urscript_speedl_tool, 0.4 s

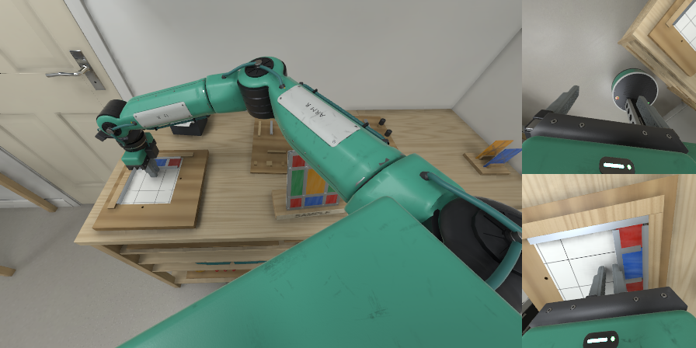R -352 515 414, 0 100 0, -3 0 100, 14. L -507 276 27, 0 100 0, 88 0 47, 110. Base. Head -28 52. Camera 550, 0 79 62, 100 0 0

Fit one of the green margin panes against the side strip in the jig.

speedl(in_tool([-0.001, -0.011, -0.009, 0.00, 0.00, 0.00]), a=5) # right
rq_move(223) # right
speedl(in_tool([0.000, 0.000, 0.000, 0.00, 0.00, 0.00]), a=5) # left
rq_move(0) # left
set_base([0.000, 0.000, 0.000])
set_head([0.00, 0.00])
